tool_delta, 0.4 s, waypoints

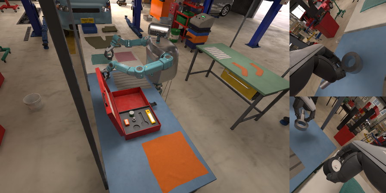R -336 841 1526, 0 100 0, -84 0 -54, 46, tips 16 12 125, 21 73 125, 4 73 125. L -333 932 1240, -1 100 0, 97 1 -25, 16, tips 15 -29 124, 21 -59 125, 3 -60 125. Base. Camera 1030, 6 68 73, 100 -9 0

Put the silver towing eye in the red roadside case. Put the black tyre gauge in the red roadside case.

R488451471501500492485t502530494i499480495m500489497 L513528491499501537485t503472490i499519492m501510496 B500500500
